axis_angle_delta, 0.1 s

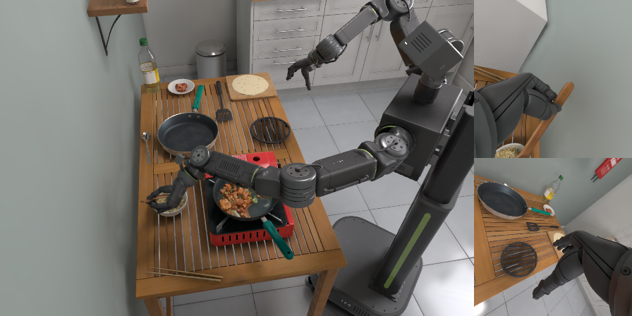R 486 -26 301, 0 0 -100, 98 -18 0, 81, tips 13 -10 103, 18 89 104, 3 90 105, -11 90 102, -24 88 86. L 587 679 235, 81 51 -29, 59 -65 48, 0, tips 14 -33 104, 18 -45 105, 3 -42 105, -10 -41 101, -23 -72 92. Camera -32 1091 1108, 42 -57 -71, -81 -58 -1

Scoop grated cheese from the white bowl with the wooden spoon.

right position: 0.0 0.0 0.0
left position: 0.4 -0.6 -0.2; rotation: 0.81 0.58 0.04 2.9; thumb: 0.1 -3.5 -2.2; index: -0.2 2.5 -1.5; middle: 0.1 1.5 -0.9; ring: 0.1 0.3 -0.2; little: 0.0 0.0 0.0
